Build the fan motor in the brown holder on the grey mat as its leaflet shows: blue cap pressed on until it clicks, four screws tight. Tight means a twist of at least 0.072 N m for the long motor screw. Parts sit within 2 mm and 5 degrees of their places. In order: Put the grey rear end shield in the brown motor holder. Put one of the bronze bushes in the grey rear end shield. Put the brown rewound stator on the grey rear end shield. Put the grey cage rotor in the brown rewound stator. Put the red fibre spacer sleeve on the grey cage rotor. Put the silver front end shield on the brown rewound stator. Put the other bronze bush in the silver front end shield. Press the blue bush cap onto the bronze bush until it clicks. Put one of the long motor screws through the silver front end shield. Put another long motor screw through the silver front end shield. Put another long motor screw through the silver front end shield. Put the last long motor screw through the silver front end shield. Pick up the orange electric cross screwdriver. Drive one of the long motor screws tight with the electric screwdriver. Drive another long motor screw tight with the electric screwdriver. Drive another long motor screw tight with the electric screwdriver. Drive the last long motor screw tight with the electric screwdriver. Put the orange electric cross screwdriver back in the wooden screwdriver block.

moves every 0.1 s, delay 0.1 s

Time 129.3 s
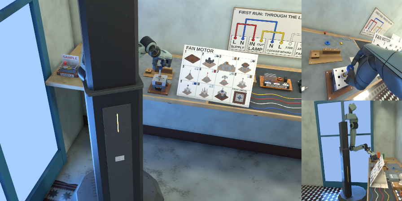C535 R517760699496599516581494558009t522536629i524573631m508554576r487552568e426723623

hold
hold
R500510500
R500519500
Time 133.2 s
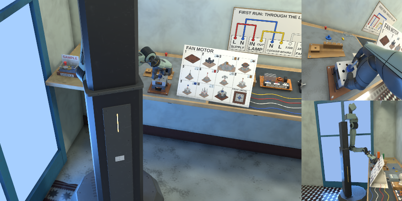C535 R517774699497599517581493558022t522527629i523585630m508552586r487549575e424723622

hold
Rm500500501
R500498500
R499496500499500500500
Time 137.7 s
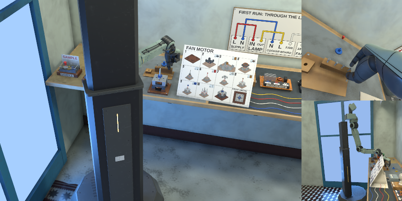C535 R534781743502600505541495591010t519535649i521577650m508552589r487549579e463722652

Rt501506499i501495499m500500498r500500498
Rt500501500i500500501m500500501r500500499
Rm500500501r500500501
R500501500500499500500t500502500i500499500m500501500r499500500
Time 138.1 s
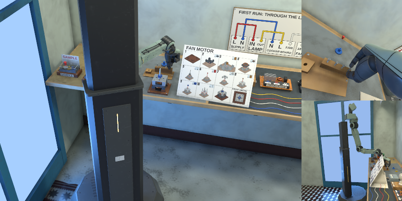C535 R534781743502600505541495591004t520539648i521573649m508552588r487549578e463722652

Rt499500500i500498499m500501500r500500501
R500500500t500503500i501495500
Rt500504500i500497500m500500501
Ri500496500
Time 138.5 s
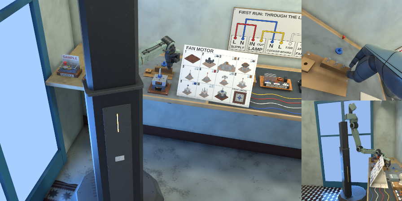C535 R534781743502600505540495591005t519539648i521573650m508553589r487548580e463722652

Rt500504500i500495500
Rt499503500
Rt500503500i501495500
Rt500502499i500497499r500500499
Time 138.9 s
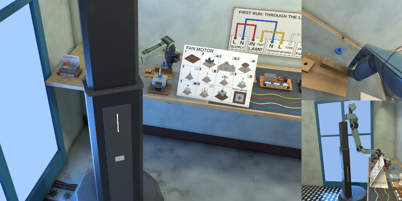C535 R534781743502600505540495591000t520543649i522568651m508553590r487548580e463722652

Rt501506498i501494498m500500496r500500497
Ri501496498r500500496
Rt501506498i501495498m500500496r500500496
Rt500503499i500498499m500500496r500500497
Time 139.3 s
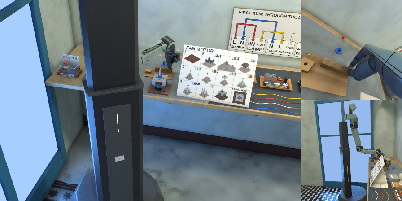C535 R534781743502600505540495591000t520546648i522565650m508553586r487549577e463722652

Rt501502500i500499500m500500496r500500497
Rt501501500r500501497
Rr500501499
Rt500501500i500499500m500500501r500500501
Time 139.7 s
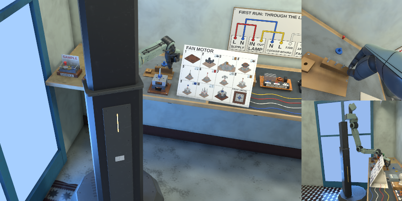C535 R534781743502600505540495591000t520546648i522566650m508553582r487549573e463722652

Rt500500499i500500499r500499502
hold
Rt500499500i500501500
Rt500499500i500502500
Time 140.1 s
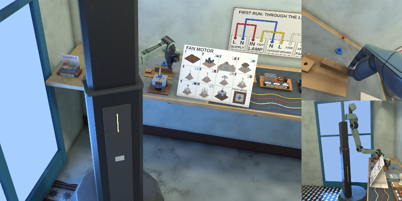C535 R534781743502600505540495591000t520545648i522566649m508553583r487548574e463722652

Rt500497500i500503500
Rt500497500i500504500m500500502r500500501
Rt500497501i499504501m500499504r500500503
Rt500498501m500499504r500500504
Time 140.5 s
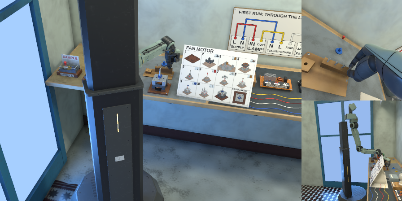C535 R534781743502600505540495591000t520543648i522569649m508553584r487548575e463722652

Rt500498501m500500503
R499500500i500501500m500500503r500500502
R499501501
R499501501r500500501
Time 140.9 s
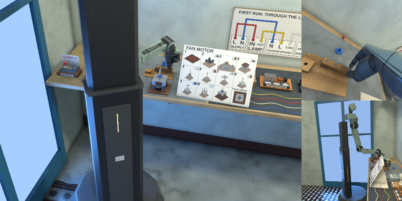C535 R534781743502600505540495591003t519540649i521572650m508552588r487548579e463722652

hold
Rt500503500i500498500
Rt500506500i500495500
hold
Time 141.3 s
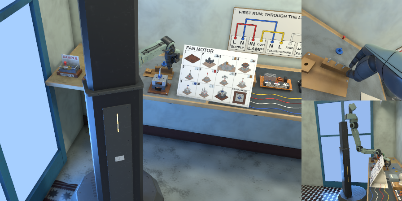C535 R534782744502600505540495591002t520541649i521572650m508552590r487548579e463722652

Rt500505500i501494500
Rt500505500i501494500
Rt500503499i500497499
Rt500504498i500496498m500500497r500500497
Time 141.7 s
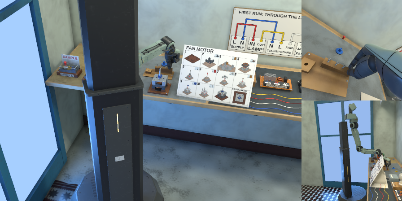C535 R534782744502600505540495591000t519546649i522567651m508552590r487548580e463722652

Rm500500496r500500496
Rt501507498i501493498
Rm500500496r500500497
Rm500500496r500500497
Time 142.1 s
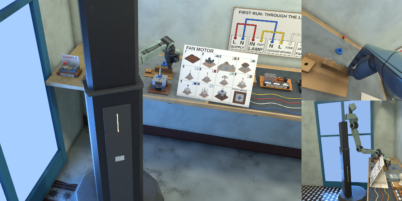C535 R534782744502600505540495591000t520547648i522566650m508552586r487548576e463722652

Rt501507498m500500496r500501497
Rm500500497r500501497
Rt501505499i501495499r500501499
Rt500502500i500498500m500500501r500499501
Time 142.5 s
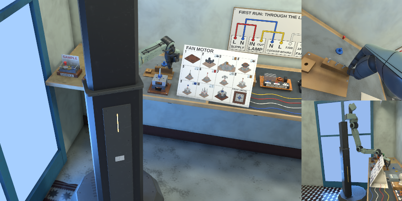C535 R534782744502600505540495591000t520547648i522566650m508552581r487549572e463722652

Rt500499500i500500499m500500502
Ri500501500
Rt500499499
Ri500501500
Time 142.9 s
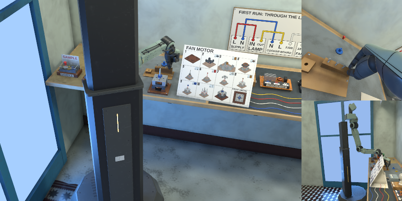C535 R534782744502600505540495591000t519546649i522567651m508552583r487548573e463722652

Rt500497500i499503499
Rt500494500i499505499m500500502r500500502
Rt500495500i499505500m500500503r500500504
Rt500497500r500500505
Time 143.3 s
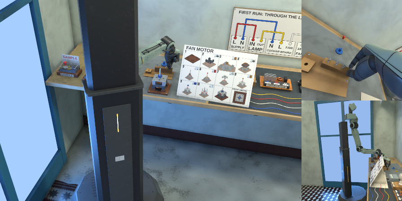C535 R534782744502600505540495591001t519541648i521570650m508552584r487548574e463722652

Rm500500503r500500504
R500500499m500500503
R501500499
Rm500500502r500500501
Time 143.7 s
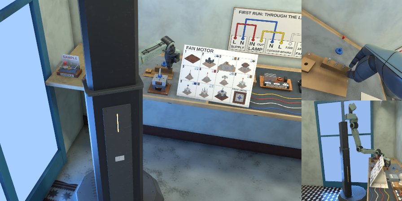C535 R534782744502600505540495591004t519540648i521572650m508552588r487548579e463722652

hold
Rt500501500i500498500m500500501
Rt500504500i501495500
Rt500504500
Rt500504500i501495500
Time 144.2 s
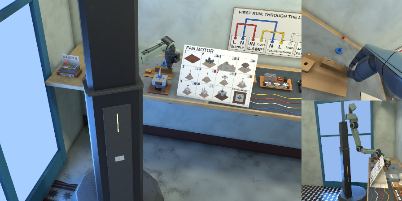C535 R534782744502600505540495591000t519542648i522569650m508552589r487548580e463722652

Rt500504500i500495500
Rt500504500i500495500
Rt500502499i500497498r500500499
Rt501503499i501496498m500500497r500500497
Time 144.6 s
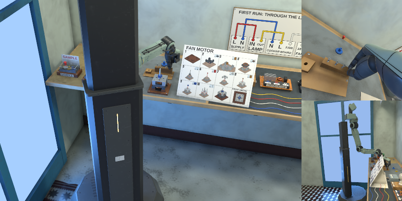C535 R534782744502600505540495591000t519544649i522566651m508552589r487548580e463722652

Rt501506498i501495498m500500496r500500496
Rt501507499i501494499r500500496
Rm500500496r500500496
Rm500500496
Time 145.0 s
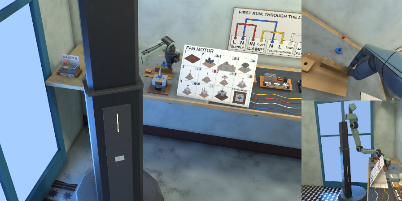C535 R534782744502600505540495591000t519546649i522565650m508552585r487548575e463722652

Ri501494498m500500496r500501497
Rt501506498m500500497
Rm500501497r500501498
R499500500i501494498r500501498
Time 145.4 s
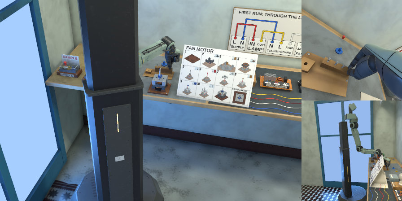C535 R534782744502600505540495591000t519546649i522565650m508552580r487549572e463722652

Ri501493498r500501498
Rm500500499r500501499
R499499500
Rt502507498
Rm500500499r500501499
R499499500
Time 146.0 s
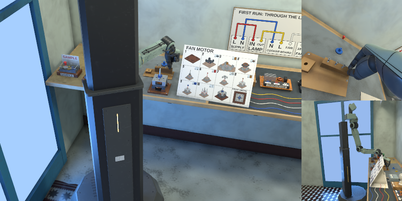C535 R534782744502600505540495591000t519546649i522565651m508553578r487551569e463722652

R499497500
R499495500
R499493500
R500494500
R500495500
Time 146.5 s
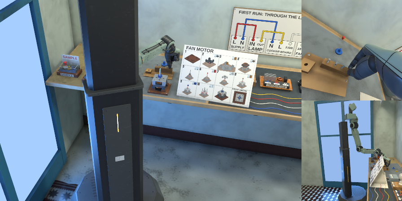C535 R534780744502600505541495591000t519546649i522565651m508553578r487551569e463722652

hold
hold
hold
R499504500
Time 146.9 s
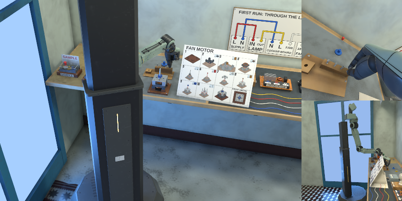C535 R534779744502600505540495591000t519546649i522564651m508553577r487551569e463722652

R499509500
R499508499
Rt502505498i501495498
R499502500t501502499i500498499
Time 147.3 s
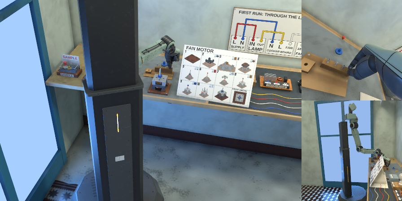C535 R534781743502600505540495591000t519546648i522564651m508553577r487551569e463722652

R499502500t500499500i500501500
hold
Rt500499500
Rt500499500i500501500
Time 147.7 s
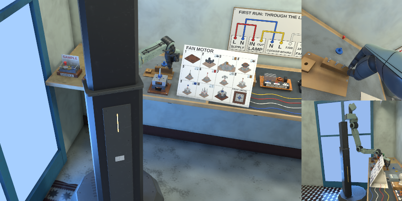C535 R534781743502600505540495591000t519545648i522566651m508553577r487551569e463722652

Rt501496500i500503500
Rt501494500i499508499m500500502r500499503
Ri499506499m500501505r500499506
Rt500498500i499504500m500499505r500497508
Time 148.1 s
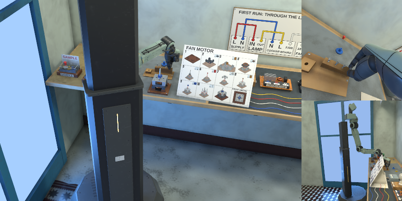C535 R534782744502600505540495591000t519542648i522569650m508553578r487551569e463722652

Rm500500503r500499506
R500500501m500498505r500499504
R499500501m500498505r500500503
hold
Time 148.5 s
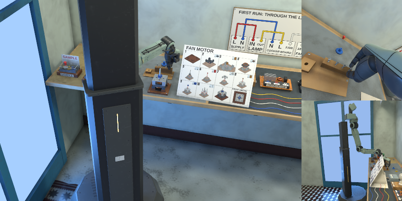C535 R534782744502600505540495591004t519539648i521573650m508553584r487549578e463722652

Rm500500503
Rt500501500i500498500m500502503
Rt500504500i500495500
Ri501494500
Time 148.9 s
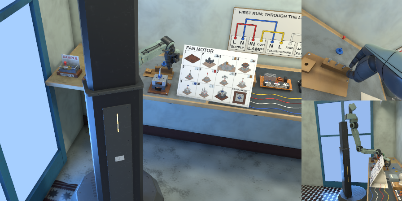C535 R534782744502600505540495591003t519540648i521572650m508552589r487549580e463722652

Rt500504500i501494500
Rt500504500i501494500
Ri501494500
Rt500502499i500496498m500500499
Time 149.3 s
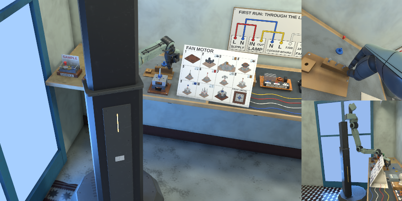C535 R534782744502600505540495591000t519544649i522566651m508553590r487549580e463722652

Rt501503498i501495497m500499496r500500497
Rt501505498r500500496
Rt501508498i501495498m500500496
Rm500500496r500500497
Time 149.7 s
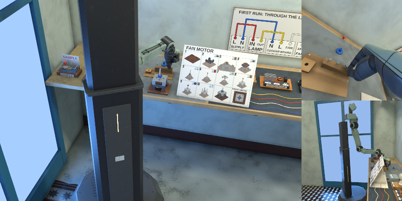C535 R534782744502600505540495591000t520545648i523563649m508552586r487549576e463722652

Rt500503500i500497500m500500496r500500497
Rm500500497r500501497
Rr500501499
Rt500501499i500499499m500500501r500500501
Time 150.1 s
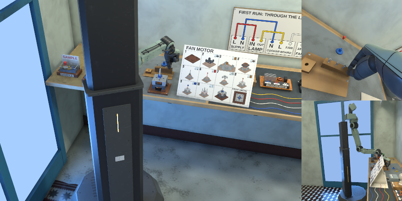C535 R534782744502600505540495591000t520545648i522564651m508552582r487549573e462722652

Ri500500499m500500502r500499502
Rt500500499i500501500
Rt500499500i500501500
Ri500501500
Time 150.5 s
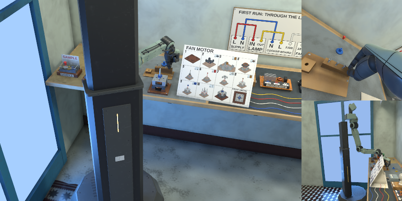C535 R534782744502600505540495591000t520545648i522565650m508552584r487549575e463722652

Rt500497500i500503500
Rt500494500i499508499m500500502r500500502
Ri499507500m500500504r500500503
Rt500497501m500500503r500500504
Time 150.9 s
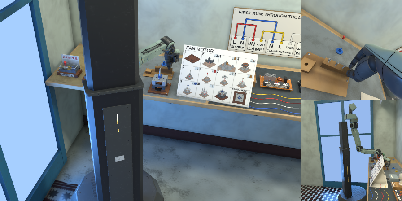C535 R534782744502600505540495591001t520541648i522570650m508552585r487549576e463722652

Rm500500503
Rt500501500
R501500499t500501500m500500502r500500501
hold
hold
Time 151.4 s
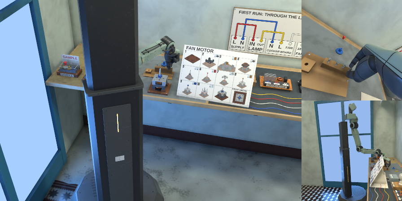C535 R534782744502600505540495591004t520539648i521573650m508552589r487549579e463722652

Rt500501500i500498500
Rt500505500i501495500
hold
Rt500505500i501495500
Rt499504500i500495500
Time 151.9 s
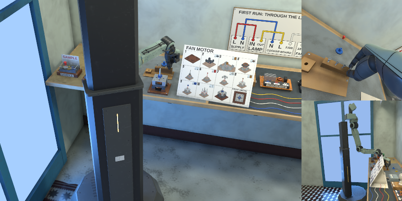C535 R534782744502600505540495591000t520543649i522569650m508552589r487548580e463722652

Rt499500500i500499500
Rt500504498i500496498m500500499r500500499
Rt501506497i501494497m500499496r500500496
Ri501495498
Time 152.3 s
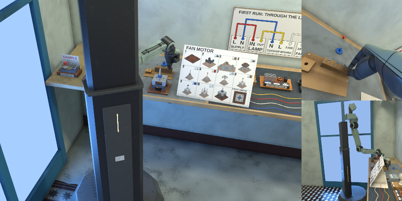C535 R534782744502600505540495591000t519545649i522566650m508552589r487548579e463722652

Rt501506499i501495499m500500496r500500496
Rt501505499m500500496r500500497
Rm500500496r500500497
Rt501505499i501494498m500500496r500501497
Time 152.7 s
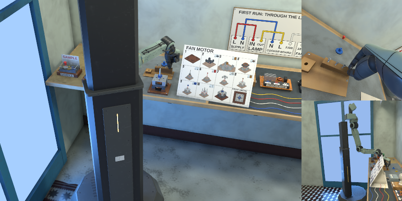C535 R534782744502600505540495591000t519547648i522566650m508552584r487549574e463722652

R500498500
R500492500m500500497r500501497
R500484500
R500475499t501506498m500501498r500501498
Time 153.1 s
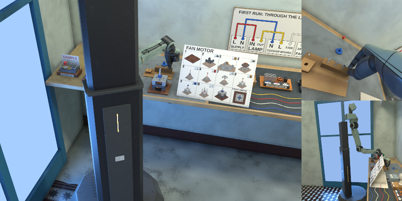C535 R534780744502600505540495591000t519546648i522565650m508552580r487550571e463722652

R499468497
R497462489
R495461480t502506498m500501499r500501499
R493465471500500501500
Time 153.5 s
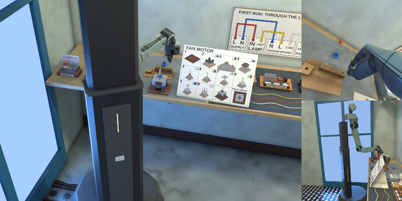C535 R534766741503600505541494591000t519547648i522565650m508553578r487551569e462723651

R491471464501500501500
R490479458
R490485455
R490495454
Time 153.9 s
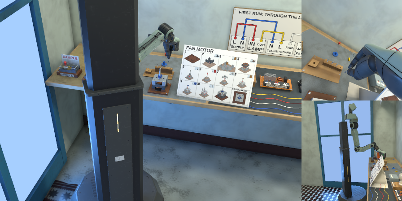C535 R530753726503600507541493591000t520547648i522565650m508554577r487551568e455724643

R489505456500500501500
R491515465
R494522476
R497522487t501504499i500496499
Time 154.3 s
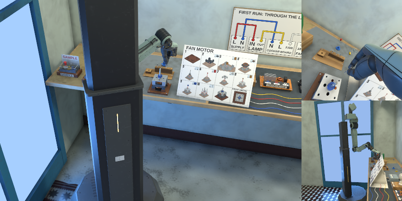C535 R526754708502600508541492591000t520547648i522565650m508554577r487551568e445726635

R499517495t501502499i500498499m500500501r500499501
R500509498m500499503r500499503
R500503499m500499504
Rr500499503
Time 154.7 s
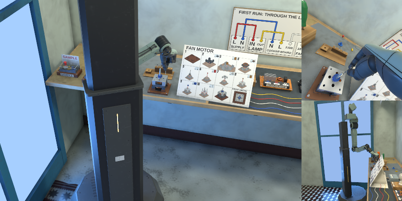C535 R525761704502600507541493591000t520546648i522566650m508553578r487551569e441726633

hold
hold
R500503501502500497500
R500505501503500495500
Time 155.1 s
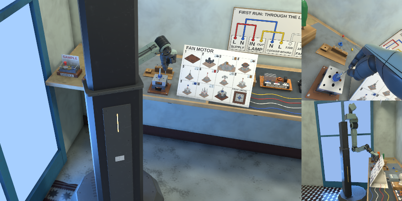C535 R525761704502600507541493591000t520546648i522566650m508553581r487550572e441726633

R500504500502500496500
R500502500
R500503500
R500503500
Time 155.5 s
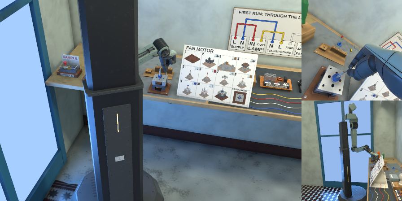C535 R525763705507599510540488591000t520546648i522566650m508553581r487550572e438725632

R500503500
R500504500
hold
hold
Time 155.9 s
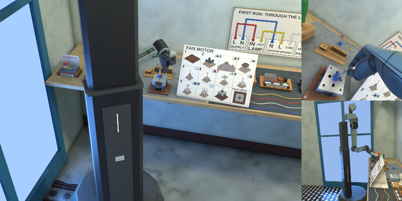C535 R525765705507599510540488591000t520546648i522566650m508553581r487550572e438725631

hold
R500507500
R500513500
R499513500
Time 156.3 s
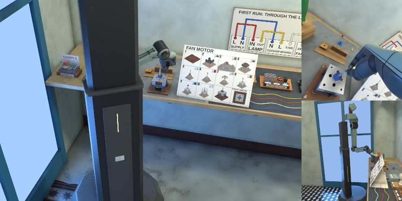C535 R525767705507599510540488591000t521547647i522564649m508553581r487550572e438725631

R499509500t499502500m500500501r500500501
R500507500t499497501i500502501m499500509r500499507
R500504500t499501501i500499501r500499507
Rt499502501i500498501
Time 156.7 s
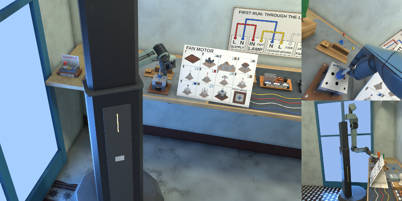C535 R525771705507599510540488591000t520546648i522566650m508552586r487549577e437725631

Ri500496500
R500498500t500502499
R500492500t501506498i502492498m501500497r500500498
R500485500t501505498i501494498m501499496r500500496
